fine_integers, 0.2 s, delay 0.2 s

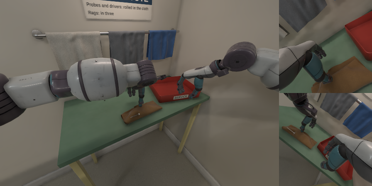R 639 -403 134, 8 3 -100, 93 36 8, 36, tips 21 30 153, 30 86 154, 6 86 155. L 759 -156 66, 8 1 -100, -98 -19 -8, 85, tips 21 -5 153, 30 -110 154, 6 -111 154. Base. Head -17 33. Camera 267 -26 436, 80 -25 -54, -29 -96 0
63948,-40255,13396,17492,25514,1063,3563,2136,2984,15350,2991,8600,15442,573,8574,15467,75908,-15618,6597,-23848,19579,-828,8483,2111,-533,15295,3013,-11033,15445,592,-11080,15429,0,0,0,-2970,5757

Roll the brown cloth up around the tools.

63948,-40238,13381,17493,25513,1055,3592,2141,2949,15356,2991,8606,15440,568,8601,15394,73241,-15017,6598,-23846,19592,-784,8499,2121,-499,15292,3008,-11055,15444,597,-11102,15431,-5,-17,1,-2971,5753
